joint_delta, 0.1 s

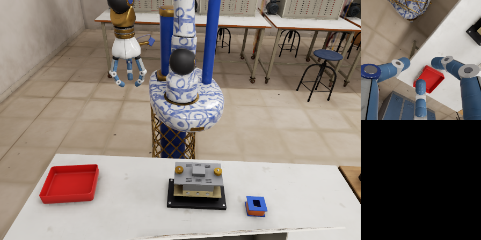R joints 21 -11 -23 117 -4 73 -39, 256 -220 310, 0 1 -100, 100 -7 0, 39, tips 0 -27 147, 24 13 147, -24 13 147. Torso joints 574. Base. Camera 1026 -203 703, -79 16 -59, 18 98 3

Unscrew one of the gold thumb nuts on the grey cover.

R498524578522523462840501t500500500i500500500m500500500 B500500500
